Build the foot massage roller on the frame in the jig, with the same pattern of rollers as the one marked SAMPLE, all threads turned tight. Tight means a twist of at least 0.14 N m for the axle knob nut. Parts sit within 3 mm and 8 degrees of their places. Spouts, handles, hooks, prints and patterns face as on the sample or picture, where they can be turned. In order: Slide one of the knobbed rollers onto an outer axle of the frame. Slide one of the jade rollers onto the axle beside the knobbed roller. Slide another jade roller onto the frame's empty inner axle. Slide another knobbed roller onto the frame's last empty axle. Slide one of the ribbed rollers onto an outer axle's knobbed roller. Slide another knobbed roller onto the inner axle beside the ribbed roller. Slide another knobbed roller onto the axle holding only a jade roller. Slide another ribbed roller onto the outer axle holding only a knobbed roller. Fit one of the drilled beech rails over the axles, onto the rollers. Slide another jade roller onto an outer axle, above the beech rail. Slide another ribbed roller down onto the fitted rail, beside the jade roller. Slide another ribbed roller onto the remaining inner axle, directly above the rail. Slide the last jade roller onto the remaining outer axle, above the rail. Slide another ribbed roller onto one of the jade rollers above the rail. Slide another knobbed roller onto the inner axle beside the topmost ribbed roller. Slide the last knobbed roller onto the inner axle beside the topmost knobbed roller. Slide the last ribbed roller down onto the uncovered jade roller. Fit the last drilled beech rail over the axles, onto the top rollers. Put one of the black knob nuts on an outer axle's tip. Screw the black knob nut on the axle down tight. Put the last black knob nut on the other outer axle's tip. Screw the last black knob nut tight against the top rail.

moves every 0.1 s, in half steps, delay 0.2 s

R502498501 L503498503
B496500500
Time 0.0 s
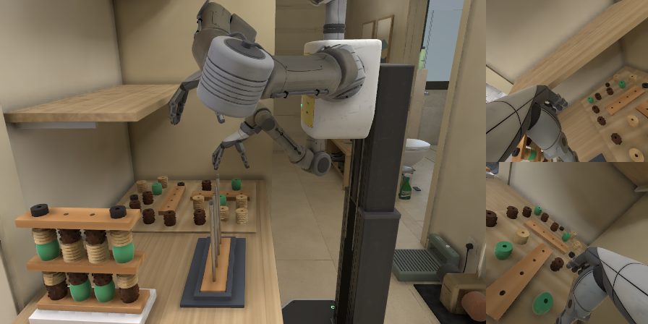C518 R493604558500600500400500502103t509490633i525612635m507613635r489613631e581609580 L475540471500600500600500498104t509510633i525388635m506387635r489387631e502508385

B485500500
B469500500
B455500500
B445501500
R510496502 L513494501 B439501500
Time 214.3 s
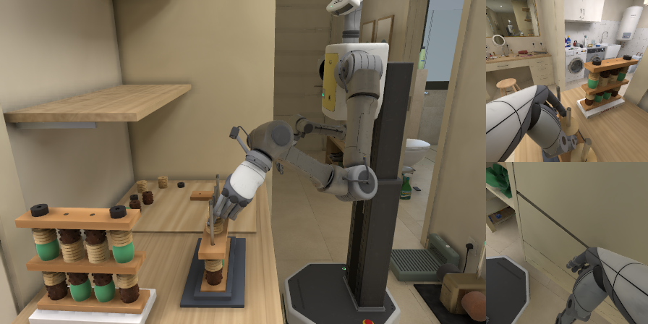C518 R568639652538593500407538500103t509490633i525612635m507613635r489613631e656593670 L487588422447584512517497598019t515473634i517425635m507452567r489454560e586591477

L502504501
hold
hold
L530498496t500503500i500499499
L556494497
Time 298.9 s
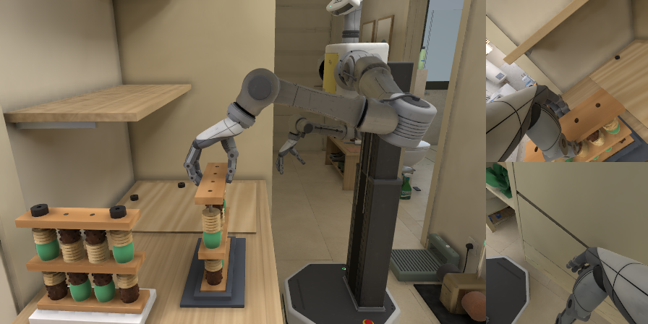C518 R568639652538593500407538500103t509490633i525612635m507613635r489613631e656593670 L487568430500600500600500497050t513483634i525417635m506416635r488416631e597536437

L503508503t500467492
L504510502t500467492
L503508503502500501500t500467492
L503510503t500467492
L501508503t500467492
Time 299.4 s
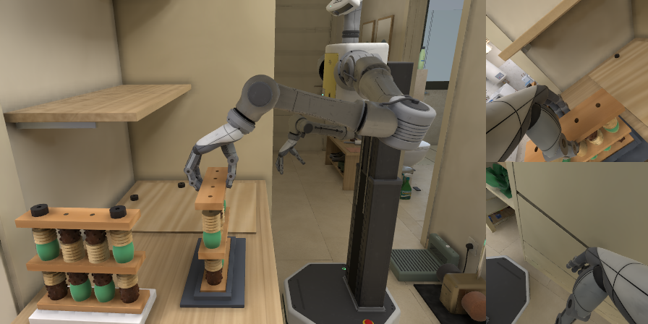C518 R568639652538593500407538500103t509490633i525612635m507613635r489613631e656593670 L487571430500600500600500497050t513483634i525417635m506416635r488416631e598538438

L501510503t500467492
L503508503t500467492
L504508502t500467492
L504508502t500467492
L503504503t500467492
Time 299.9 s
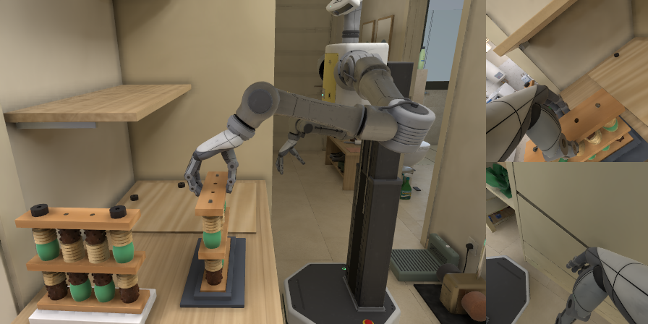C518 R568639652538593500407538500103t509490633i525612635m507613635r489613631e656593670 L487574430500600501600500497050t513483634i525417635m506416635r488416631e598540438

Lt500467492
Lt500467492
Lt500467492
L501498503t500470493i499516497m500509498
Lt499486498i500507499m500504499r500502500
Lt500501500i500499500m500500501r500499500
Lm500499500
Li500499500r500499500
Lt500499500m500499500r500499500
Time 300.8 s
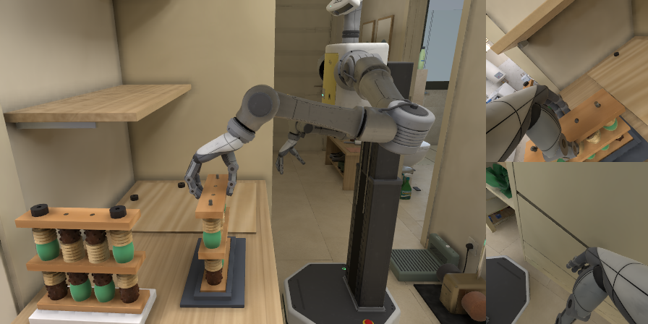C518 R568639652538593500407538500103t509490633i525612635m507613635r489613631e656593670 L487575430500600501600500497054t513485634i525415635m507415636r488415631e598540438

Lt500501500i500498500m500498500r500498500
Lt499505500i500494500m500495500r500495500
Lt499505500
Lt500502500i500498500
hold
L504482502t500499500
L504464502
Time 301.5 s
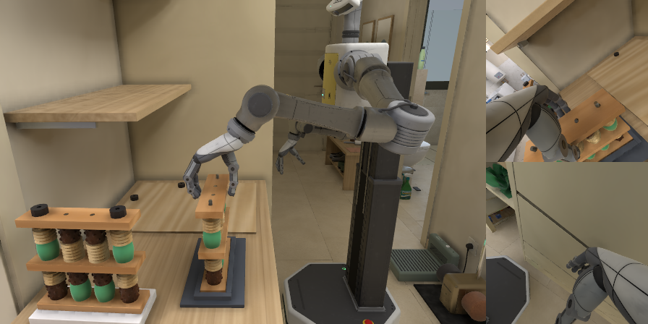C518 R568639652538593500407538500103t509490633i525612635m507613635r489613631e656593670 L487575430500600501600500497063t512489634i525410636m507410636r488410631e598540438

L504454502
L503456503
L501470503
hold
hold
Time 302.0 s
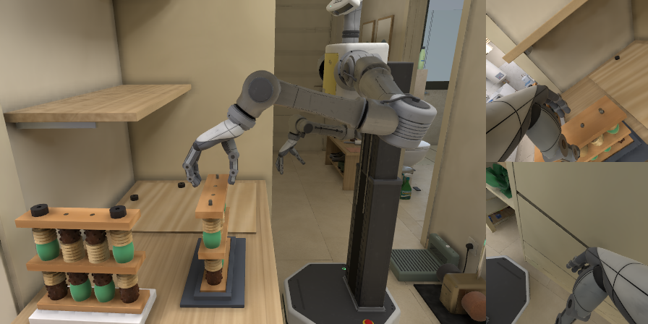C518 R568639652538593500407538500103t509490633i525612635m507613635r489613631e656593670 L487567430500600501600500497063t512489634i525410636m507410636r488410631e597536437

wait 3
L503496503
R502506501e500508500 Le497506501
R502516501e500518500 Le496510498
R501526503e500528500 Le495514497
R501532503e498534499 Le495516497
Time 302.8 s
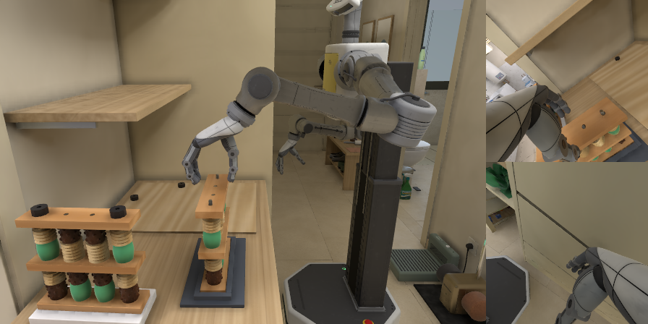C518 R568640652538593500407538500103t509490633i525612635m507613635r489613631e656595670 L487566430500600501600500497063t512489634i525410636m507410636r488410631e597537437

R501534503e499536497 Le495518497
R502534501e501538498 Le495516496
R502530501e500534500 Le495514497
R504526502e500528500 Le495512497
R501516503e500518500
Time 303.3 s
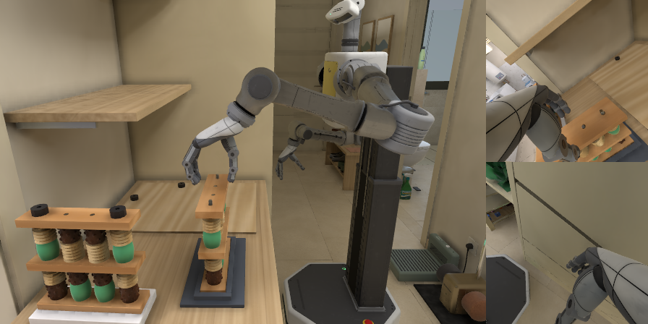C518 R567648652538593500407538500103t509490633i525612635m507613635r489613631e656604670 L487566430500600501600500497063t512489634i525410636m507410636r488410631e596541436

R501508503
hold
hold
hold
L497500530t500498500i500502500m500502500r500502500
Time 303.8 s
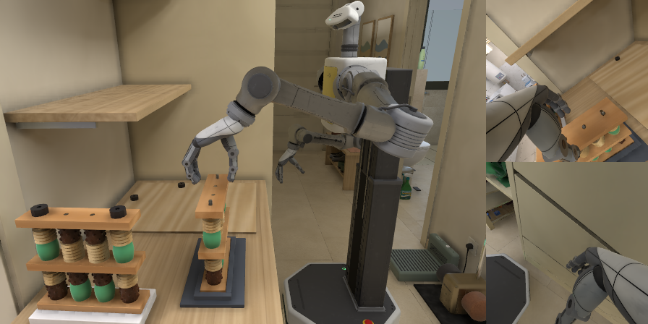C518 R567651652538593500407538500103t509490633i525612635m507613635r489613631e656606670 L487566430500600501600500497063t512489634i525410636m507410636r488410631e596542436

L493500558500502500500t501495500i500505500m500506500r500506500
L486500588498504499500t501491500i500508500m500509500r500505500
L481502604500504500500t501496500i500505500m500505500r500505500
L475510612500504500500t501496500i500505500m500505500r500505500
R502500501 L473516611500504500500t501497500
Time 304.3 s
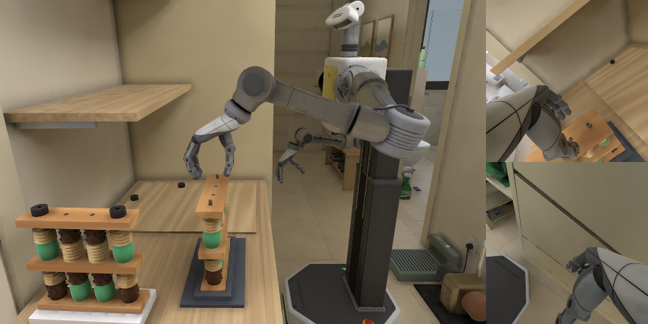C518 R568651652538593500407538500103t509490633i525612635m507613635r489613631e656606670 L484567446500600500600500496048t513482634i525417636m507418636r488415632e593542436

L470524607500504500500t500501500i500501500m500501500r500503500
L468530604502504501500t500495499i500504499m500502499
L466534603502506501500t500499500i500501500m500501500
L464534602t500498500i500501500m500501500
L464536602501504503500i500499500
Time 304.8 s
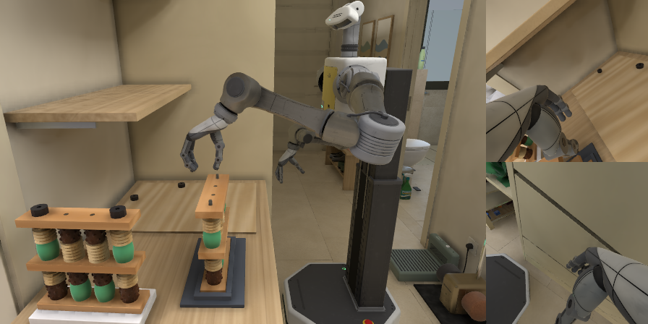C518 R568651652538593500407538500103t509490633i525612635m507613635r489613631e656606670 L476574473501600500600499492040t514478634i525422635m507421635r488420632e580548440

L464538602501504503500
L464538602500504500500
L462536601500504500500
L463536600499504502500
L465536600501504503500
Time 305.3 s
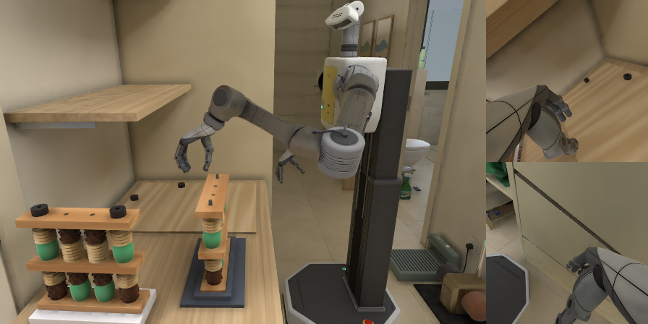C518 R568651652538593500407538500103t509490633i525612635m507613635r489613631e656606670 L466584499501600500599499489041t514478634i525421635m507421635r488420632e562560450

L464536602502504501500
L464538602500504500500
L464538602499506502500
L465538600
L463536600500504500500
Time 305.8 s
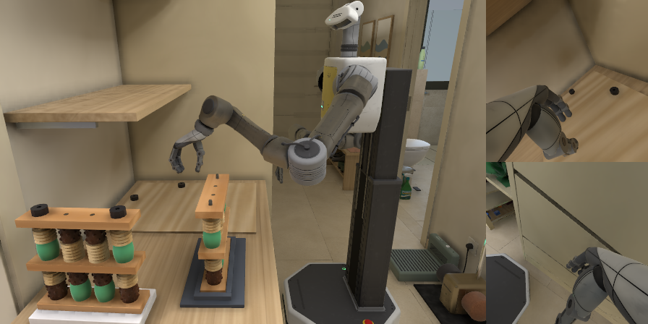C518 R568651652538593500407538500103t509490633i525612635m507613635r489613631e656606670 L456594524501600500599499485041t514478634i525421635m507421635r488420632e545571467

L463536600500504500500
L462536601501504503500
L465538600501504503500
L467542595
L470546585499504502500
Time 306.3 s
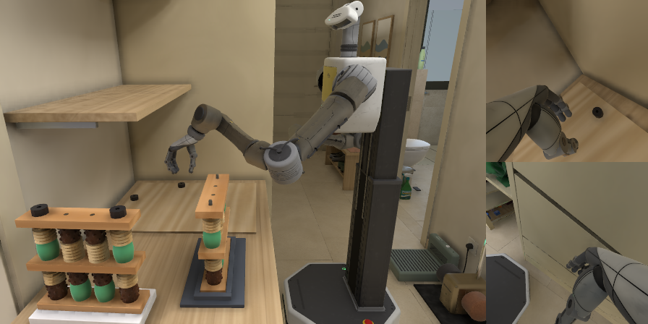C518 R567652652538593500407538500103t509490633i525612635m507613635r489613631e656606670 L445604550501600500598499481041t514478634i525421635m507421635r488420632e533577487

L480548557
L492544527
L500526504
L501508498502500501500
hold
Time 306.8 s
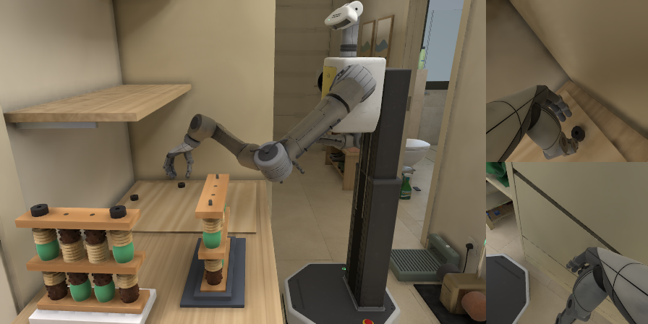C518 R568652653538593500407538500103t509490633i525612635m507613635r489613631e657605670 L441615563500600499598499480041t514478634i525421635m507421635r488420632e529581499

hold
hold
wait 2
L503500495
hold
hold
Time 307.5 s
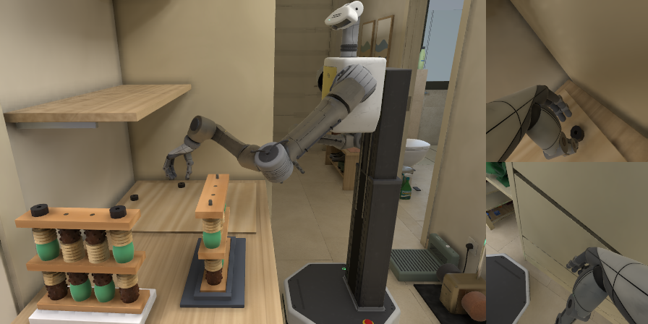C518 R568652653538593500407538500103t509490633i525612635m507613635r489613631e657605670 L441615563500600500598500480041t514478634i525421635m507421635r488420632e530581499

hold
L501516498
L502532496
L503540497
L503532499
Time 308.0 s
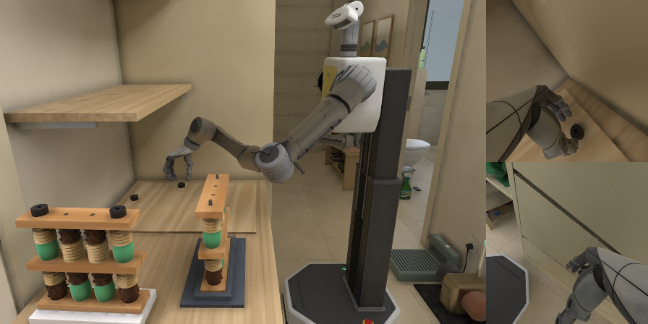C518 R568652653538593500407538500103t509490633i525612635m507613635r489613631e656606670 L440619562500600500598499480041t514478634i525421635m507421635r488420632e531583499

L502520501
hold
hold
Lm500499500
Lt500499500i500501500m500502500r500502500
Lt501495500i500504500m500505500r500506500
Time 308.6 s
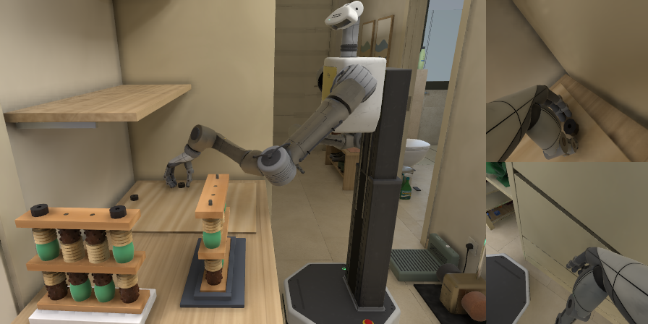C518 R568652653538593500407538500103t509490633i525612635m507613635r489613631e657605670 L440624562500600500598500480041t514478634i525421635m507421635r488420632e532584499

Lt501492500i500508500m500509500r500509500
Lt502490500i500510500m500510500r500510500
Lt502490500i500510500m500511500r500510500
Li500505500m500505500r500506500
Lt500496499i499502499m500500499
L503500499t501488496i499505498m500502498
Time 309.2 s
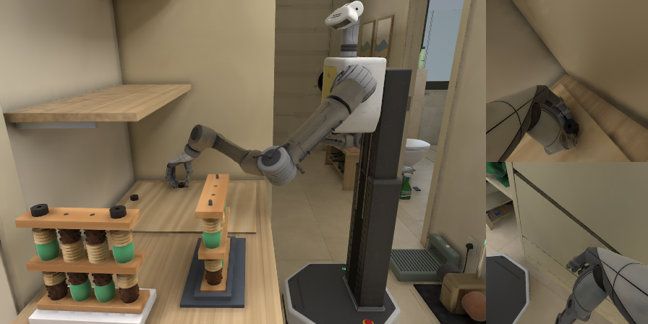C518 R568652653538593500407538500103t509490633i525612635m507613635r489613631e656605670 L441623562500600500598500480022t515470635i525430636m507433636r489434632e532584499

Lt502481493i498510496m500505497
Lt502480493i499512496
Lt501481494i498514496m500507498r500502500
Lt501481494
Lt501481494i498514496
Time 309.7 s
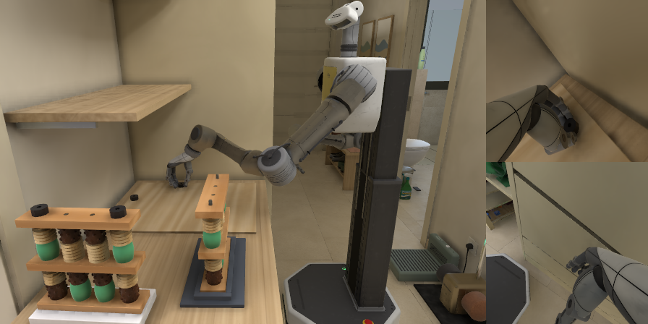C518 R568652653538593500407538500103t509490633i525612635m507613635r489613631e656606670 L441624562500600500598500480020t516467633i525430635m507432635r489435632e532584499

Lt501481494
Lt501481494
Lt501481494
Lt501481494
L503494499t501481494
L504472495500498500500t501481494
L507446485500494500500t501481494m499507497
L516428461500484500500t501481494
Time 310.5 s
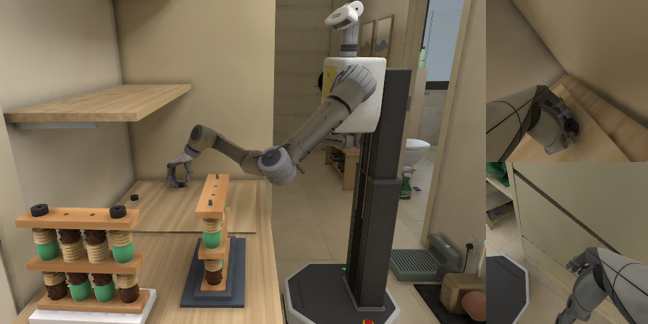C518 R568652653538593500407538500103t509490633i525612635m507613635r489613631e656606670 L441623562500600500598500480020t516468634i525430635m507433636r489437632e532584499

L528426434500474500500t501481494e510482454
L536436413500468500500t501481494e521488446
L540446404500464500500t501481494e527492446
L540452399498462499500t501481495
L540454399498460499500t500481495
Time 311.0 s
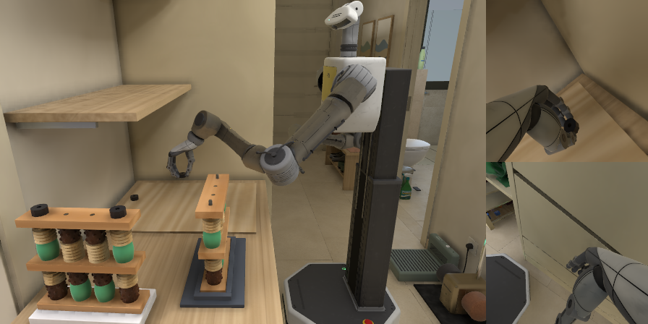C518 R568652652538593500407538500103t509490633i525612635m507613635r489613631e657605670 L446607547500600500600500499020t516468634i525430635m506433635r489437632e536581488

L541454402499462497500t500481494
L541452402499462497500t500481494
L542452398498460499500t500481494
L542452398498460499500t500481494e525484456
L542452400498462499500t500481494e524482458
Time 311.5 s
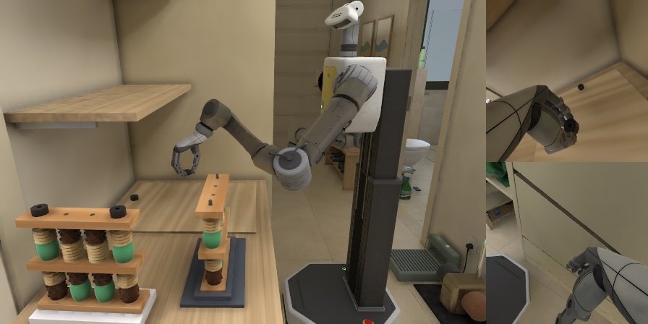C518 R568652652538593500407538500103t509490633i525612635m507613635r489613631e656605670 L456595522500600500595500532020t516468634i525430635m506433635r489437632e544580476

L540452399498462499500t500481494e522480462
L541454402499462497500t500481494e522476462
L542452400499460497500t500481494e526452444
L541450402498460499500t500481494e530424426
L542450400498462499500t500481494m500506498e538404418
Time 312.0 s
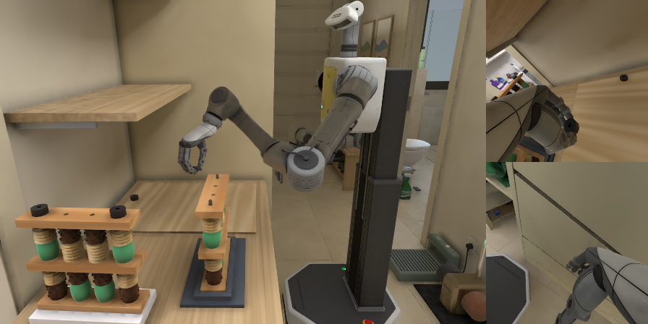C518 R568652652538593500407538500103t509490633i525612635m507613635r489613631e656606670 L466584497500600500578500562020t516468634i525430635m506433635r489437632e551573464

L541452402498462499500t499481494e542398423
L541452402500462500500t499481494e548390430
L541454402500462500500t499481494e550386439
L540454399500462500500t499481494e555382448
L538462399498462499500t499481494e552380460
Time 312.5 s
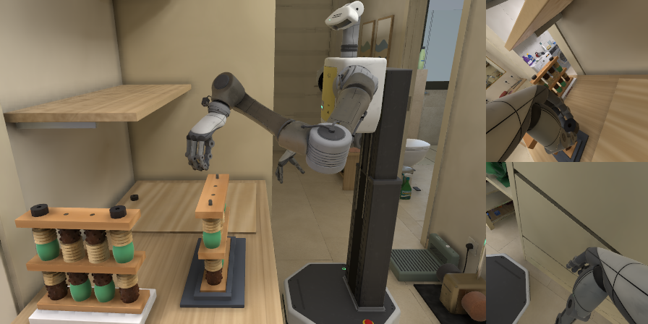C518 R568651652538593500407538500103t509490633i525612635m507613635r489613631e656606670 L476572471500600500553500585020t516468634i525430635m506433635r489437632e563547445

L537468396498460499500t499481494e551386471
L535476395500460500500t499481494e549398481
L534482392500462500500t499481494e543428487
L532490392500462500500t499481494e529462494
L530494391498462499500t499481494e520484496
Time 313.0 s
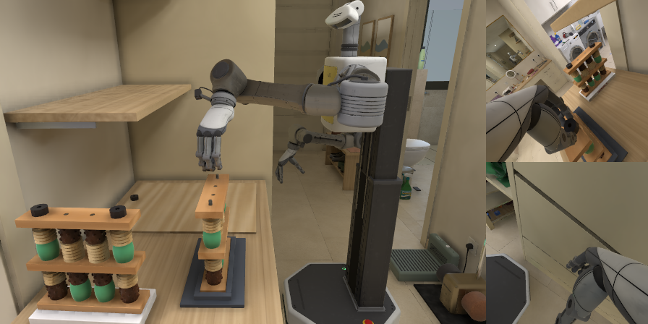C518 R568651652538593500407538500103t509490633i525612635m507613635r489613631e656605670 L485564444500600500520500598020t516468634i525430635m506433635r489437632e576520438

L528498392497464501500t499481494e514488498
L527502398497466501500t498481494
L521510421498476499500t498481494
L511514448498488499500t498481494
L504514478t498481494
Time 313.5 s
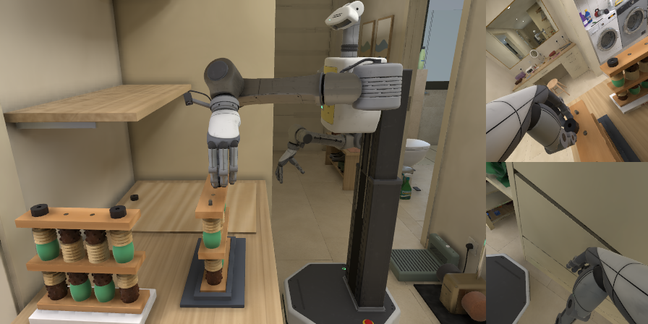C518 R568652652538593500407538500103t509490633i525612635m507613635r489613631e656606670 L492564416500600501488499599020t516468634i525430635m506433635r489437632e579517437

L503504495t498481494
Lt498481494
L503496503t498481494
Lt498481494
Lt498481494
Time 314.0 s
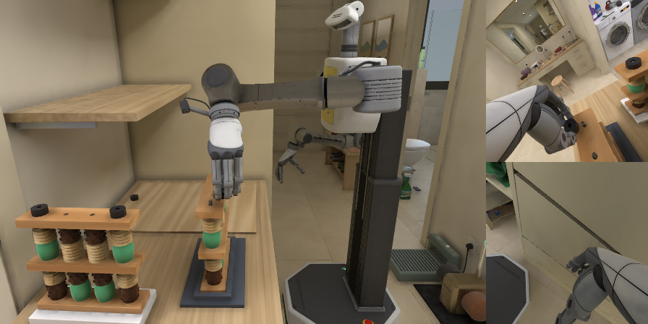C518 R568651652538593500407538500103t509490633i525612635m507613635r489613631e656606670 L493567411500600500486500599020t516468634i525430635m506433635r489437632e579518437

Lt498481494
Lt497481494
Lt497481494
Lt497481494
L502496505t497481494
Lt497481494
L502496505t497481494
Lt497481494
Lt497481494
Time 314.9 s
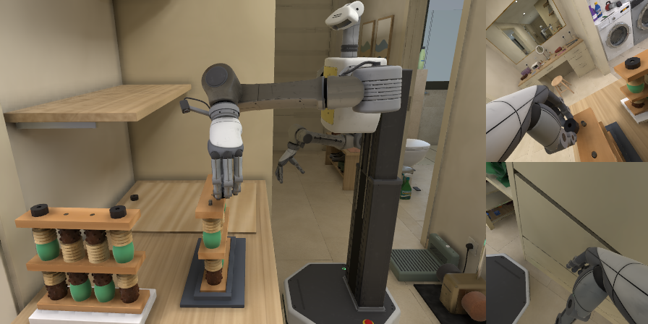C518 R568651652538593500407538500103t509490633i525612635m507613635r489613631e656606670 L493567411500600500486500599020t516468634i525430635m506433635r489437632e579518437

Lt497481494
L497498501t497481494
L486498498t497481494
L477500498t496481494
L477502498t496481494
L483500499t496481494
Lt496481494
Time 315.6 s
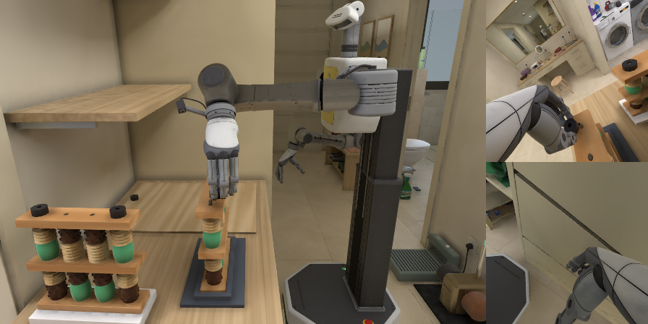C518 R568651652538593500407538500103t509490633i525612635m507613635r489613631e656606670 L489567411500600500486500599020t516468634i525430635m506433635r489437632e575522438

Lt496481494
Lt496481494
Lt496481494
L501500503t496481494
L501504503t496481494
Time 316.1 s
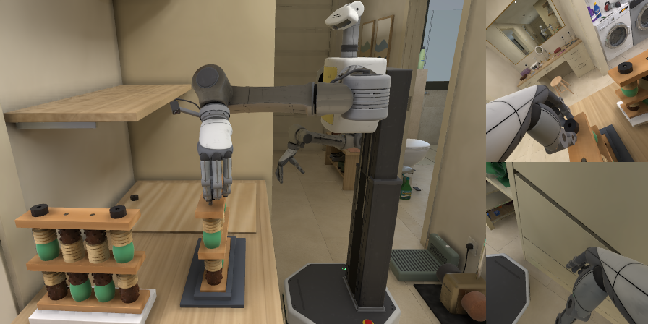C518 R568651652538593500407538500103t509490633i525612635m507613635r489613631e656606670 L488567410500600500486500599020t516468634i525430635m506433635r489437632e574523438

L504508502t496481494
L504508502t495481494
L504508502t495481494i499513496
Lt495481494
L502508501t495481494
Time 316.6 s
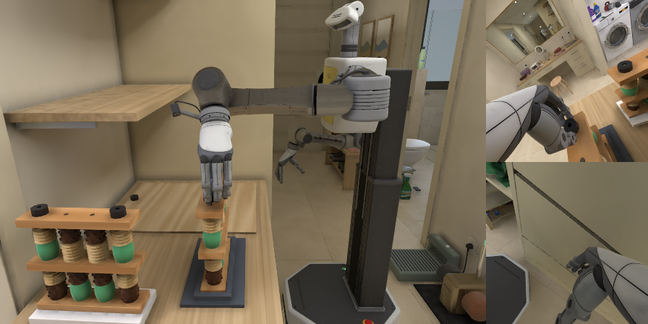C518 R568651652538593500407538500103t509490633i525612635m507613635r489613631e656606670 L488568410500600500486500599020t516468634i525430635m506433635r489437632e574523438

Lt495481494m501505498
Lt495481493
Lt495481493
Lt495481493
Lt495481494
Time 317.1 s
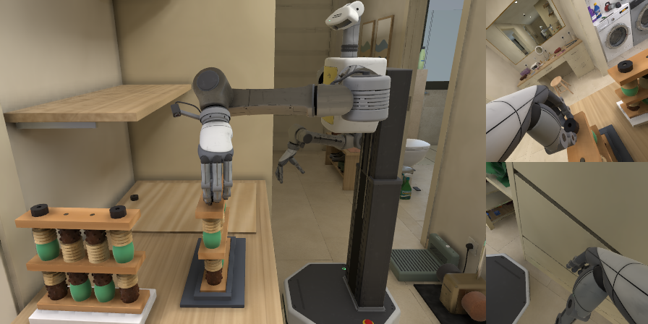C518 R568652652538593500407538500103t509490633i525612635m507613635r489613631e656606670 L488569410500600499486501599020t515468634i526431635m507434635r489437632e574523438

Lt495481494
Lt495481494
Lt495481494
Lt495481494
L503504503t495481494
L509494504t495481494
L515486505t495481494
L526484505t495481494
L532486506t495481494
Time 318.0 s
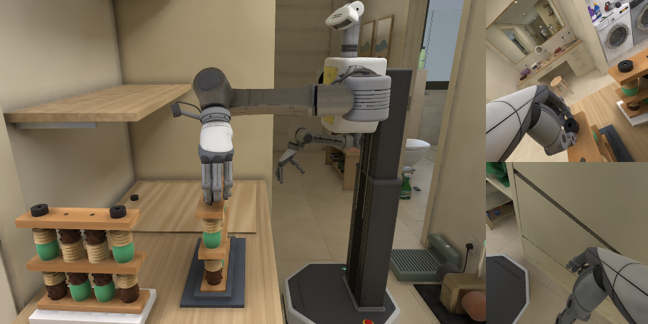C518 R567652652538593500407538500103t509490633i525612635m507613635r489613631e656606670 L488568410500600500486500599020t516468633i526431635m507434635r489437632e575522438

L525492507t495481494
L511496505500498500500t495481494
Lt495481494
Lt495481494
Lt495481494
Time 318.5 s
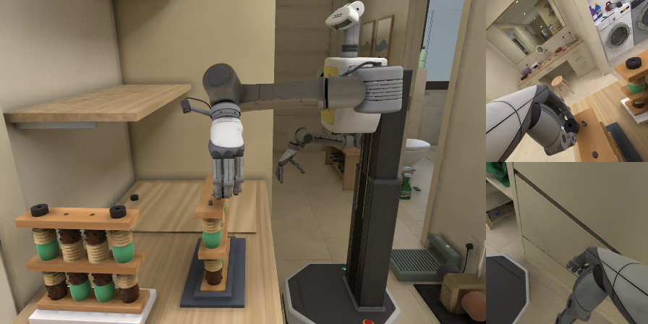C518 R568651652538593500407538500103t509490633i525612635m507613635r489613631e656606670 L493567411500600500485500599020t516468633i526431635m507434635r489437632e579519437

Lt495481494
L505496503t495481494
Lt495481494
L496498500t495481494
L484500497t495481494
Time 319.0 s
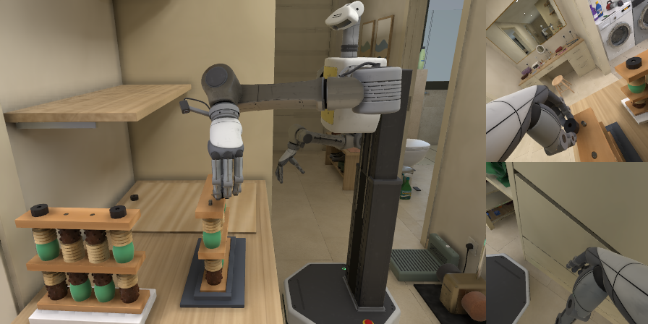C518 R568651652538593500407538500103t509490633i525612635m507613635r489613631e656606670 L493567411500600500485500599020t516468633i526431635m507434635r489437632e579519437

L478502496t495481494
L479502497t495481494
L487502499t496481494
L496498500t496481494
Lt496481494
